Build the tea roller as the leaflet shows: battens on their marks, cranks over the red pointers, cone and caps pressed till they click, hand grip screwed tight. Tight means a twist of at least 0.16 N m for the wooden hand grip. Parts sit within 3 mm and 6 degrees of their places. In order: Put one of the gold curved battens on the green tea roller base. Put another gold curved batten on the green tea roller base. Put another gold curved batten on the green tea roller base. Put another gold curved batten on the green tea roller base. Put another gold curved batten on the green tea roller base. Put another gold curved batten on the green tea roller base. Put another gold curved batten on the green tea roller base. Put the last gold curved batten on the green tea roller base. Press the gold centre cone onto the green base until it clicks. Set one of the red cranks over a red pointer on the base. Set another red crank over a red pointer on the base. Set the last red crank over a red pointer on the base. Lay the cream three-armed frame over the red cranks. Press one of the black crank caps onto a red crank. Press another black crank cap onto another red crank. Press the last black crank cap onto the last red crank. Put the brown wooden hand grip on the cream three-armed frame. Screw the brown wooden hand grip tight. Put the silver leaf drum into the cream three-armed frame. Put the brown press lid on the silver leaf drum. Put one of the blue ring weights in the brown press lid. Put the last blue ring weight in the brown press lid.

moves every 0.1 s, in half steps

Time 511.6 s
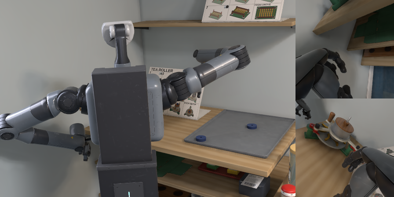C517 R554640708499600500414499551066t516506623i527588624m506588624r487541567e591576612 L406707667500600500509500400016t518476607i526431609m506456575r487460567e346626584

R598530477499520498500
R596530478499520498500
R596532478500518500500
R596532478500518500500
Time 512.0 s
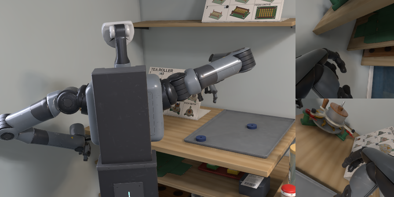C517 R576647703499600500422500563066t516506623i527588624m506588624r487541567e593577604 L406707667500600500509500400016t518476607i526431609m506456575r487460567e346626584

R596532478499520498500
R596534478499520498500
R596534478500520500500
R596536478502518499500
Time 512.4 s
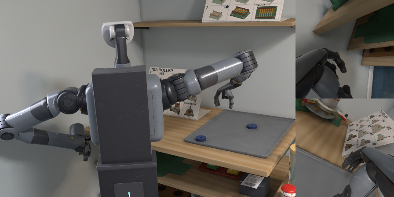C517 R597655698499600500433500574066t516506623i527588624m506588624r487541567e594579601 L406707667500600500509500400016t518476607i526431609m506456575r487460567e346626584

R596538478501518497500
R594540477499518498500
R592542478500518500500
R585544481500516500500e498520530
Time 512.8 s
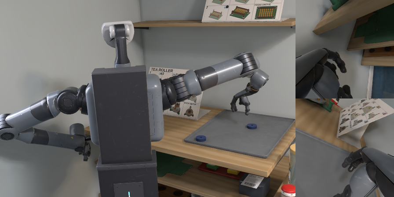C517 R618664693499600500443500582066t516506623i527588624m506588624r487541567e595582604 L406707667500600500509500400016t518476607i526431609m506456575r487460567e346626584

R575542484499514498500e495520534
R555534490499510498500e498526528
R536530491e501530515
R519522493502502499500
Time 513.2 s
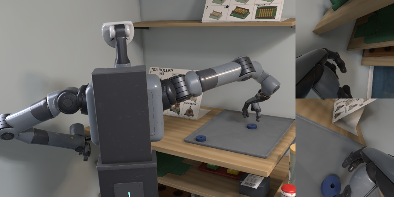C517 R631672690499600499450500586066t516506623i527588624m506588624r487541567e594588610 L406707667500600500509500400016t518476607i526431609m506456575r487460567e346626584

R507510496502502499500
hold
R498500501
hold
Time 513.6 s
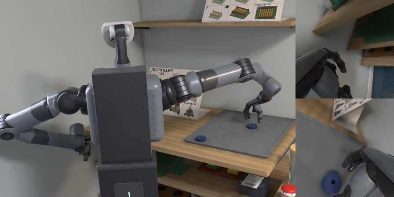C517 R632673690500600500450500587066t516506623i527588624m506588624r487541567e594589610 L406707667500600500509500400016t518476607i526431609m506456575r487460567e346626584

R496504497
R488512490
R487520488499500498500e505502484
R491524491e504510487
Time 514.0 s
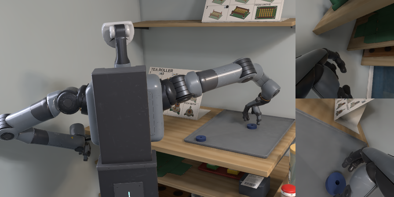C517 R630676688500600500450500587066t516506623i527588624m506588624r487541567e595589608 L406707667500600500509500400016t518476607i526431609m506456575r487460567e346626584

R496524497e503514496
R498522501e501514502
R500514500
hold
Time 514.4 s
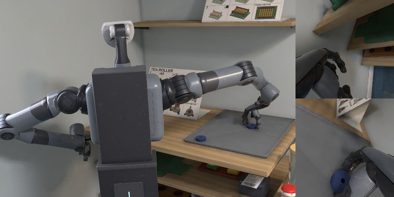C517 R629680688500600500450501587066t516506623i527588624m506588624r487541567e595592608 L406707667500600500509500400016t518476607i526431609m506456575r487460567e346626584

R500500500
Rt500505500i500497500m500497500
Rt500507500i499494500m500495500
Rm500495500
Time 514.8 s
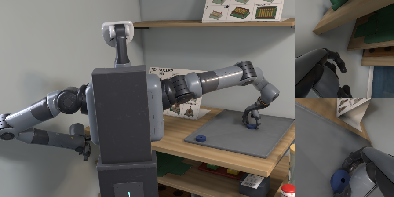C517 R629681688500600500450500587060t517509623i527585624m506586624r487541567e595592608 L406707667500600500509500400016t518476607i526431609m506456575r487460567e346626584

Rt500505500i499495500m500495500
Rt500504500i500495500m500495500
R500498500t500504500i500495500m500495500
Rt500504500i500495500m500495500
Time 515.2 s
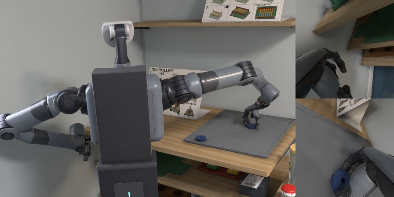C517 R629680688500600500450500587048t517514623i526578625m506579624r487541567e595592608 L406707667500600500509500400016t518476607i526431609m506456575r487460567e346626584

Rt500504500i500495500m500495500
Rt500499500i500501500m500495500
Rt501506500i500498500m500498500
Rt501513498i500494499m500496498r500500497
Rt502520497i499491499m500493498e504508494
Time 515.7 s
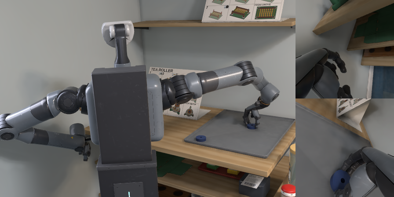C517 R629680688500600500450500587044t517516623i526576625m506577624r487541565e595592608 L406707667500600500509500400016t518476607i526431609m506456575r487460567e346626584

Rt501518497m500492498r500500497
Rt501519497i499490499m500491498r500500497
R497498499m500490498r500500497
R490488503r500500497
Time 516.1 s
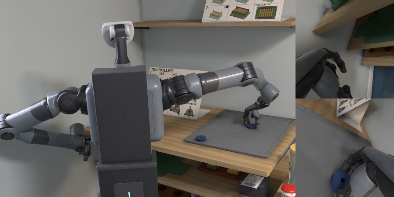C517 R629680688500600499450501587043t516517623i526576625m506576624r487541561e596592607 L406707667500600500509500400016t518476607i526431609m506456575r487460567e346626584

R480476506t502518497i499490498r500500497
R462464508500496500500
R449460510500494500500r500501497
R464472509
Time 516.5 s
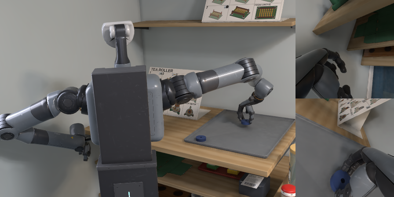C517 R621673690501600500448501585043t516517624i526575625m506576625r487541558e596587603 L406707667500600500509500400016t518476607i526431609m506456575r487460567e346626584

R488490504500498500500
Rt503519497r500501499
hold
R494494501501498502500
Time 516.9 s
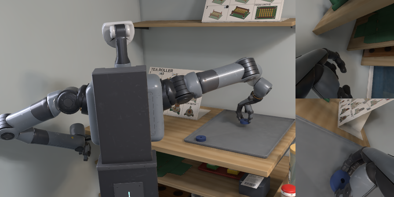C517 R620673690500600499448501585043t517517624i526575625m506576625r486542557e596587602 L406707667500600500509500400016t518476607i526431609m506456575r487460567e346626584

R460476509501492502500
R424460519500488500500
R408454522500484500500
R406454523500482500500
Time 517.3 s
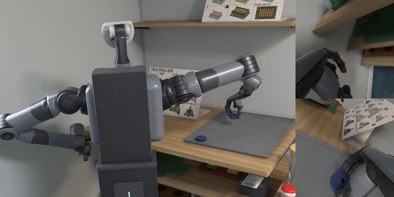C517 R604665694500600500439500579042t517517624i526575625m506576625r486542557e596583600 L406707667500600500509500400016t518476607i526431609m506456575r487460567e346626584

R406456523500482500500
R405460524500482500500
R405460524500482500500
R405460524499482503500
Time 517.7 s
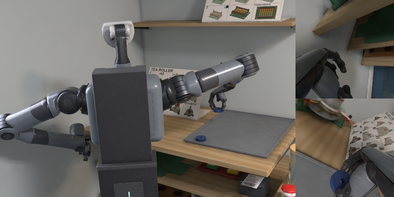C517 R584656699501600500429501570042t517517624i526575625m506576625r486542557e595582600 L406707667500600500509500400016t518476607i526431609m506456575r487460567e346626584

R404462522499480503500
R405464524500480500500e494496528
R405464524500480500500
R403462525501480502500
